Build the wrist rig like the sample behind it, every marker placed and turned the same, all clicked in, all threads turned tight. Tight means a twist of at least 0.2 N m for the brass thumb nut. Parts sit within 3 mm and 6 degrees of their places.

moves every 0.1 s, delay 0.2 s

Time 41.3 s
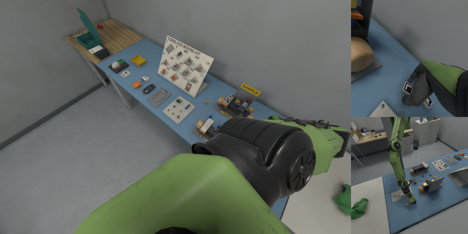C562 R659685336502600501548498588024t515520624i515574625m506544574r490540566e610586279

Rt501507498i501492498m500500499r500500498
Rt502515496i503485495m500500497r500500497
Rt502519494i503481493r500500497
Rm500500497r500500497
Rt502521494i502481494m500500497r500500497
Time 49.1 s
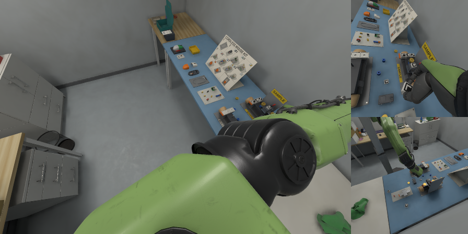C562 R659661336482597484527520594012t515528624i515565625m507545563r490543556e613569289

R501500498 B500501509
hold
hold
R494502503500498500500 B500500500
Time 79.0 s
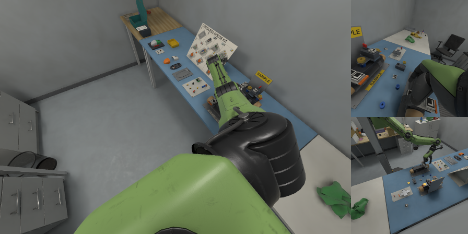C562 R586655386529594516547501412026t515518625i515575626m506543574r490541566e556597330

R508482512513491493500
R505481511513491493500
R501481509513490493500
R497480507513489494500
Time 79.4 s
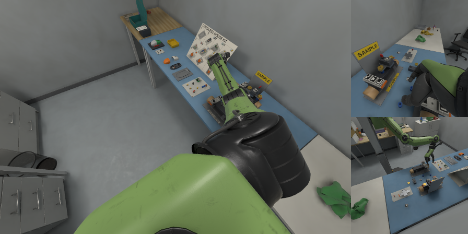C562 R591647393535586538558512419026t515518624i515575626m506543574r490541566e564601324

R493479505512488495500
R490479504511488495500
R489483502510490496500
R490487500507491497500
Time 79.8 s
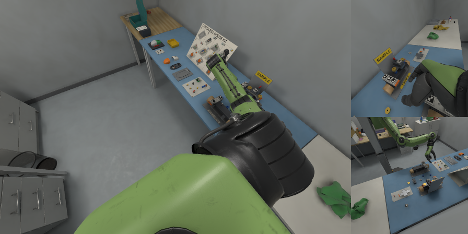C562 R589637397534572560573520435026t515518624i515575626m506543574r490541566e575603315

R491490499505493498500
R493493499504495499500
R496496500
hold
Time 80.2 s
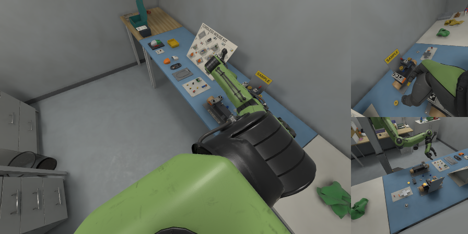C562 R585632397529566570580523445026t515518624i515575626m506543574r490541566e579603312

R499500500500500500500
hold
hold
B500500493
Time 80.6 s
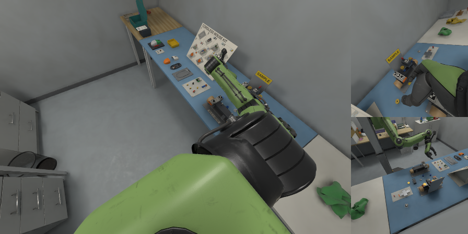C562 R584632397528565570580524445026t515518624i515575626m506543574r490541566e580603311

B500500481
R501500500 B500500466
B500500453
R502500499 B500500441
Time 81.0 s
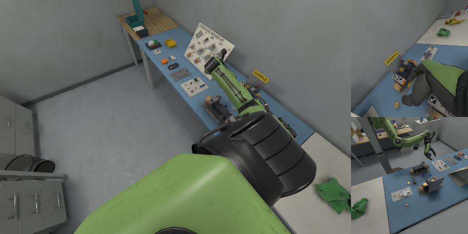C562 R585632397529565570580523445026t515518624i515575626m506543574r490541566e580603311

B500500432
R501499499 B500500427
B500500424
R500499500500500500500 B500500422
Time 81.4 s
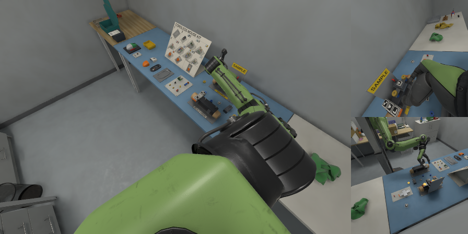C562 R585632397529565570580523445026t515518624i515575626m506543574r490541566e580602311

R500500499 B500500423
B500500427
B500500435
R499499500 B500500445
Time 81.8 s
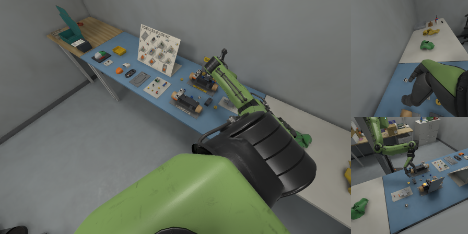C562 R585632396529565570580523445026t515518624i515575626m506543574r490541566e580602311

B500500457
B500500469
R499500500 B500500483
R499500500 B503500493
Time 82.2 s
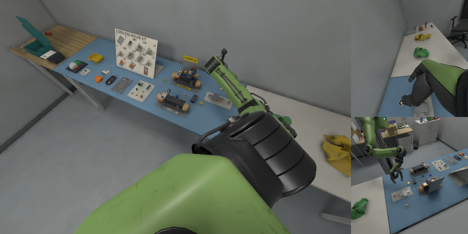C562 R585632397529565570580523445026t515518624i515575626m506543574r490541566e580602312

R498499500 B510500495
B522500489
B534499482
B545499476
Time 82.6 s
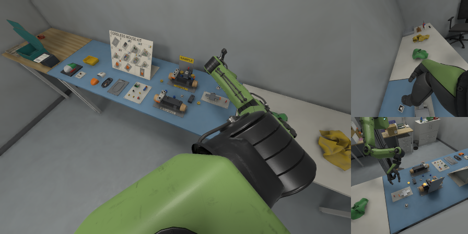C561 R584632397528565570580524445026t515518624i515575626m506543574r490541566e579603312

R500502503 B554499472
B561498469
B565498465
B568498465
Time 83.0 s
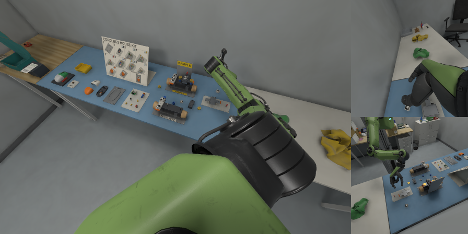C562 R585632397529565570580524445026t515518624i515575626m506543574r490541566e580603310

B569498465
B567498465
B564498466
B557498470
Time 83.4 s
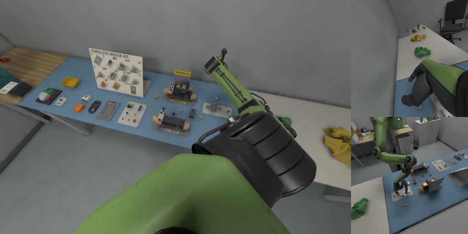C562 R585632397529565570580523445026t515518624i515575626m506543574r490541566e580602311

B549499474
B539499481
R500499498 B529499486
B517500491
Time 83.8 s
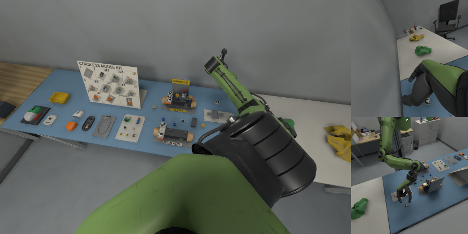C562 R585632396529565570580523445026t515518624i515575626m506543574r490541566e580602311

hold
hold
hold
hold
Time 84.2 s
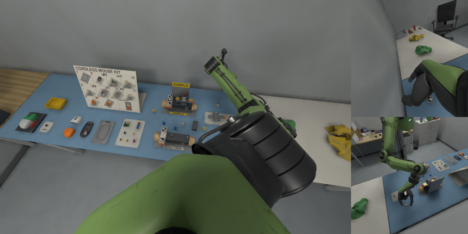C562 R585632396529565570580523445026t515518624i515575626m506543574r490541566e580602311

hold
hold
R500504500e500504500
R500511499e500512500
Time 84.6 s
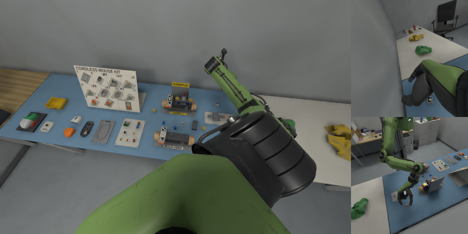C562 R585632397529565570580523445026t515518624i515575626m506543574r490541566e580603311

R500520499e500520500
R499524500e500523500
R499524501e500524500
R500520501e500521501
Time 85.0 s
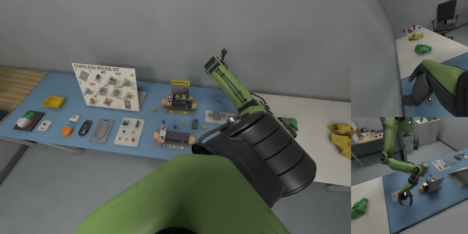C562 R585632396529565570580523445026t515518624i515575626m506543574r490541566e580603311

R500512500e500513501
hold
hold
hold
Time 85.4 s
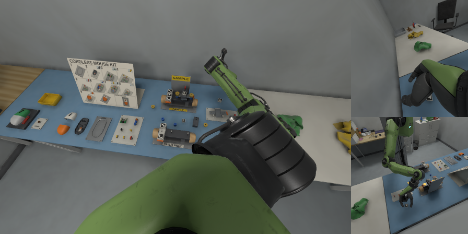C562 R585632397529565570580523445026t515518624i515575626m506543574r490541566e580602312

hold
R502504500497500500500
R505508501494500500500
R507512501491500500500
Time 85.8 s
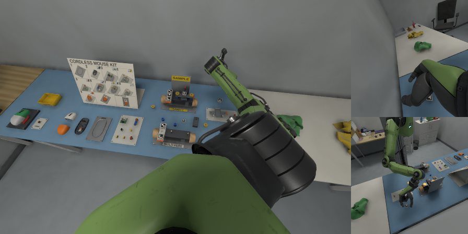C562 R585632397529566569580523445026t515518624i515575626m506543574r490541566e579603312

R508516501488501501500
R509520499484500501500
R508522497482500502500
R507523495482499503500
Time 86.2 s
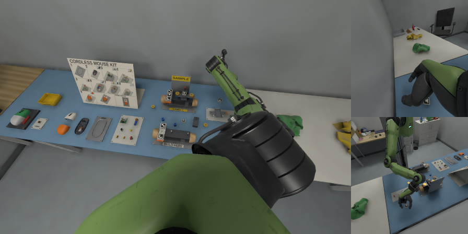C562 R588639397528577557580514441026t515518624i515575626m506543574r490541566e575603315

R504522494482499504500
R502522493482498505500
R500521492482498505500
R497520490483498506500
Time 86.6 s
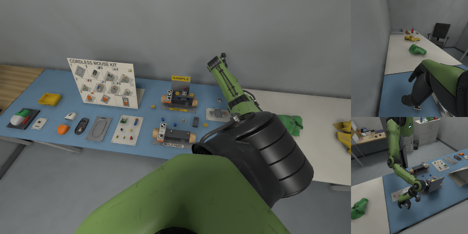C562 R590648394524589538580503440026t515518624i515575626m506543574r490541566e570603318

R496519489484497506500
R494517489485497507500
R493515489486497507500
R494511491488497506500
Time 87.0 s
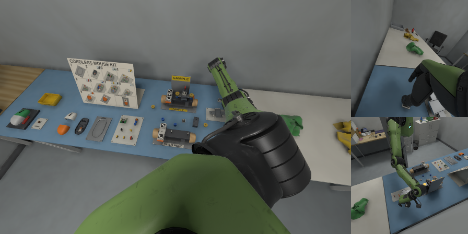C562 R589657389515598515583496444026t515518624i515575626m506543574r490541566e564602322

R495509492491498505500
R496506494494499503500
R496505495495499503500
R497503496496499502500
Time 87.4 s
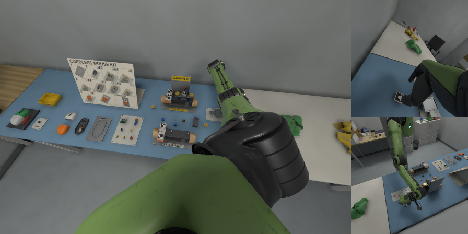C562 R586662384507600499585493447026t515518624i515575626m506543574r490541566e559601326

R498502498497499502500
R499501499
hold
hold
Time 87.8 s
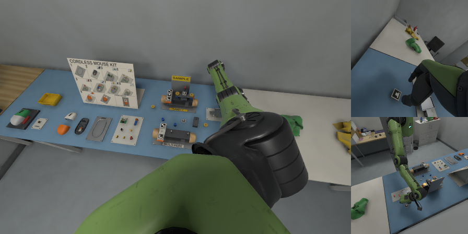C562 R585663383504600494586494449026t515518624i515575626m506543574r490541566e558600326

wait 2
R500506500501500500500
R501512501502499500500
R501519502504499501500
R502523503505499501500
R501522502505499502500
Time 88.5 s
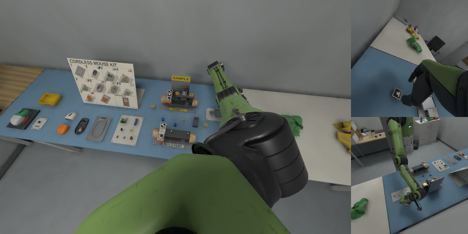C562 R585666383504600496586494449026t515518624i515575626m506543574r490541566e558601326

R501518501503498501500
R500513501503498501500
R500510500
R500508500502499501500
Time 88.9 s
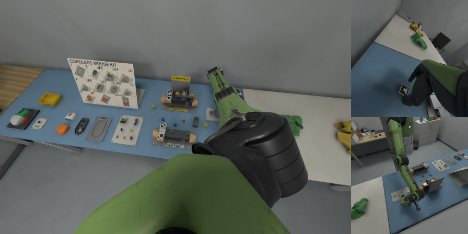C562 R586675384502600502587499451026t515518624i515575626m506543574r490541566e556602326

R500506500
hold
hold
hold
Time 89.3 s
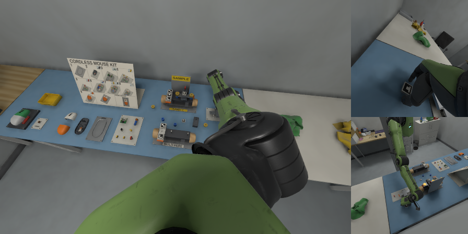C562 R586678385501600504588501452026t515518624i515575626m506543574r490541566e555602326

R500501500
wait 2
Rt500509500i500491500
Rt500512500i500488500
Rt500512500i500487500
Rt500501500i500496499
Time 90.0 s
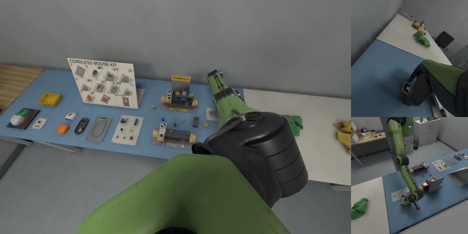C562 R586678385501600504588501452024t515520624i515574626m506543574r490541566e555602326

Rt500507498i501490497m500500499r500500498
Rt501515495i502483494m500500497r500500497
Rt502520494i503480494r500500497
Ri503481494m500500497r500500497
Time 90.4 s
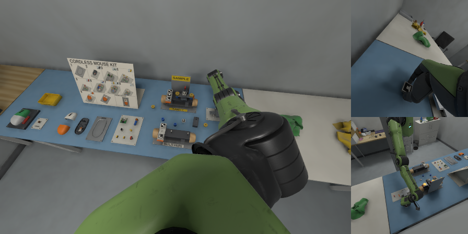C562 R586678385501600504588501452012t515527624i515566625m506543573r490541565e555602326

Rm500500497r500500497
Rt502519494i503481494m500500497r500500497
R499497500m500500497r500500497
R499489500498501499500e502498501
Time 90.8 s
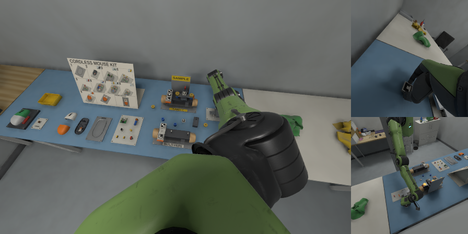C562 R586678385501600504588501452011t515528624i515565625m506543569r490541561e555602326

R500478501497502498500m500500497r500501497
R500468502497503497500
R502457503498501496500
R505451504499498495500m500501498r500501499
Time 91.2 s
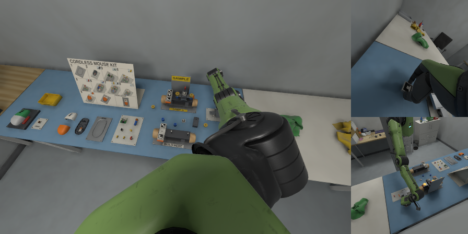C562 R586674384502600502587499451011t515528624i515566625m506543566r490541558e556602326

R509449506501493495500
R513451509503489494500
R515455511504486493500
R513460512505485493500
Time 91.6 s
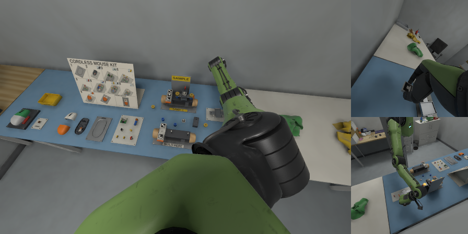C562 R588655387509600501588492453011t515528624i515566625m506544563r490542556e563600324

R509463511505484493500
R505464510505483492500
R502465508504483492500
R499466506503484492500
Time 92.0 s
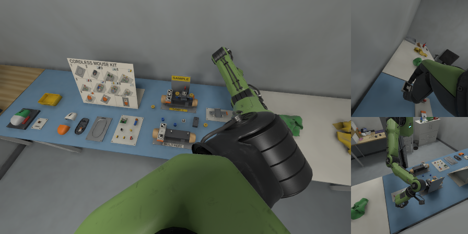C562 R593637392518598511595486472011t515528624i515566625m506544563r490542556e574598321

R495467504502484492500
R492469502502483492500
R489471501502483491500
R487472499501483491500
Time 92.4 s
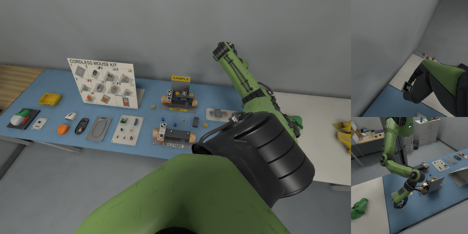C562 R593623395525595521597476495011t515528624i515566625m506544563r490542556e582594317

R485473498500484492500
R483475497500484492500
R481477495500484491500
R479479493499484491500
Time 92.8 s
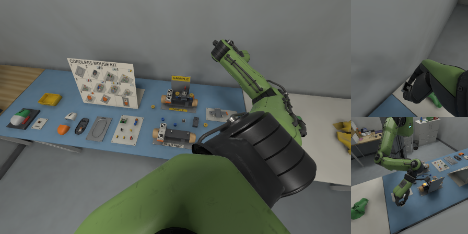C562 R588609395531590530590462520011t515528624i515566625m506544563r490542556e591588314

R480482493499485492500
R483486494499488493500
R486490495499490495500
R489493495499493496500
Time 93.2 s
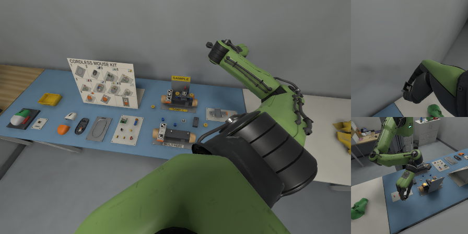C562 R580602393535587536580453537011t515528624i515566625m506544563r490542556e594584313

R493495496500495498500
R496498498500498499500
hold
hold
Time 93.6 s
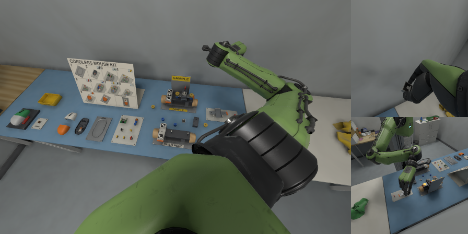C562 R576598391536585539572448547011t515528624i515566625m506544563r490542556e597580312

hold
R500498500
R500492500e500492500
R500484500e500483500
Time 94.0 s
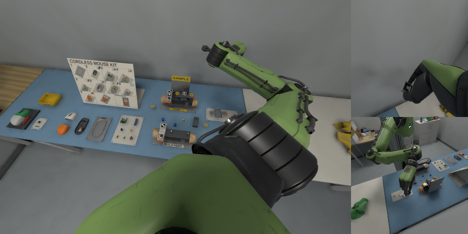C562 R576598391536585539572448547011t515528624i515566625m506544563r490542556e596581312

R500476500e500477500
R500472499e499476501
R500471499e499476501
R500475500e500476500
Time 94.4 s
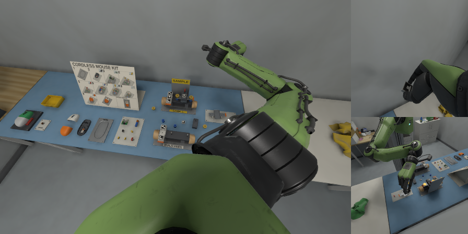C562 R576597391536585539572448547011t515528624i515566625m506544563r490542556e596582312

R500476500e500477500
R500477499e500477500
R500477499e500477500
R500482499e501478498
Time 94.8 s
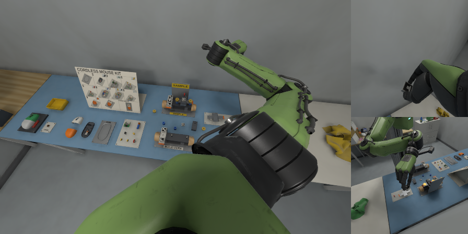C562 R576597391536585539572448547011t515528624i515566625m506544563r490542556e596581312

R500489500e501484498
hold
Rt500519494m500501499r500501499
hold
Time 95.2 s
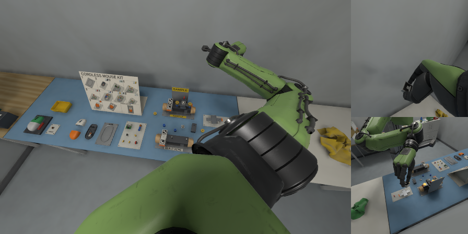C562 R576598391536585539572448547011t515528624i515566625m506544563r490542556e597581312

hold
hold
B496500496
B486500483
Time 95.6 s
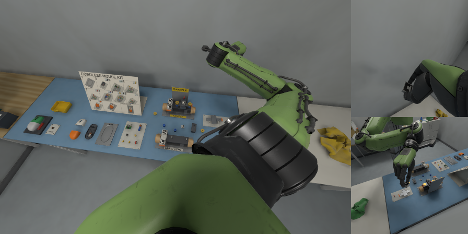C562 R576598391536585539572448547012t514529624i515566625m506545562r490543555e596581312

B473501466
R504498495t503519494 B460502450
R506497493 B450502440
B446503436
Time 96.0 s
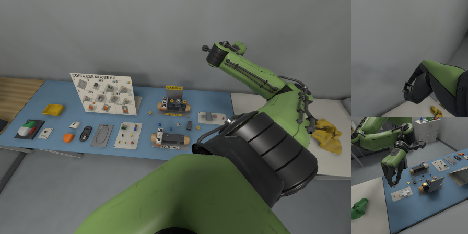C562 R576599390536585539572448547012t514529624i515566625m506545562r490543555e598581310

B447503435
B453502441
B463501454
B476501469
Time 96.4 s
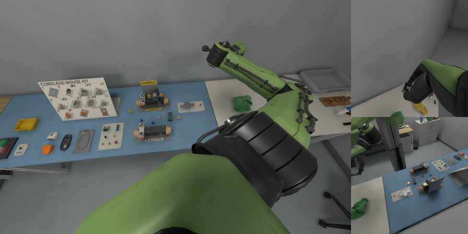C561 R576598391536585539572448546012t514529624i515566625m506545562r490543555e592581317

R497501503
R496501504 B499500503
B501500514
B500500522
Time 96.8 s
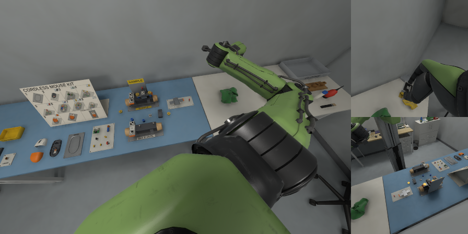C561 R575598391535585540572448547012t514529624i515566625m506545562r490543555e596581313

R500499498 B500500531
B500500540
B500500549
B500500556
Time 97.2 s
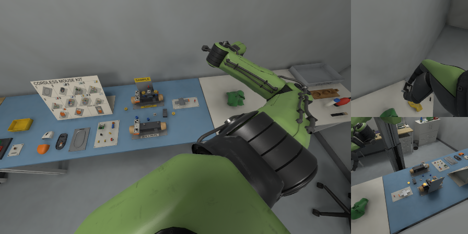C561 R575598391535585539572448547012t514529624i515566625m506545562r490543555e596581313

B500500564
B500500569
R499499499500500500500 B500500574
B500500578
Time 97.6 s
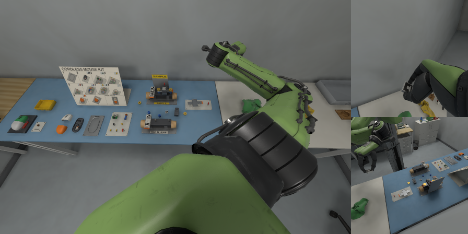C562 R576598391536585539572448547012t514529624i515566625m506545562r490543555e596581312

B500500583
B500500585
B499500586
B499500586
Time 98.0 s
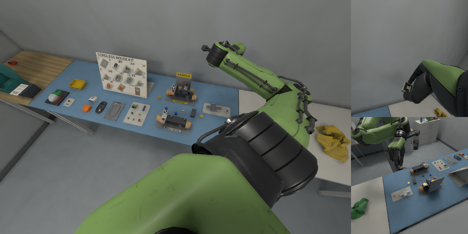C562 R575598391535585539572449547012t514529624i515566625m506545562r490543555e599581309

B500500585
B500500583
R499500501500499500500 B500500580
B500500577
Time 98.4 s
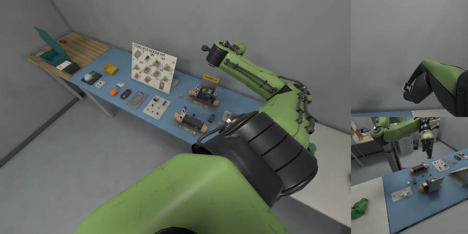C562 R575598391535585539572449547012t514529624i515566625m506545562r490543555e596581312

B500500571
B500500565
B500500559
R500499499 B500500553
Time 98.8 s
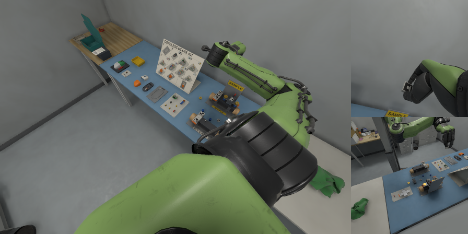C562 R575598391535585539571448548012t514529624i515566625m506545562r490543555e598581310

R500500499500500500500 B500500545
B500500536
R501500499 B500500526
B500500517
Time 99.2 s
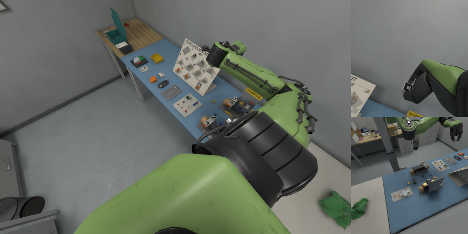C562 R575598391536585539571448547012t514529624i515566625m506545562r490543555e598581311

B500500508
R501500500
hold
R500499499500500500500
